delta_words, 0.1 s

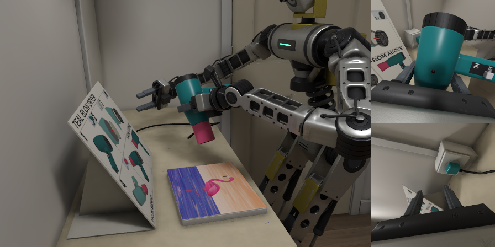R -183 302 1162, -78 14 -61, -14 91 39, 52. L 12 270 957, -58 36 73, 80 8 60, 77. Base. Camera 1248, -1 32 95, 100 4 0

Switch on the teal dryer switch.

R right 30 up 39 near 17 tipaway 14 ccw 6 tipleft 4 L left 11 up 9 near 2 tipnear 6 ccw 3 tipright 7 close 10 B500500500
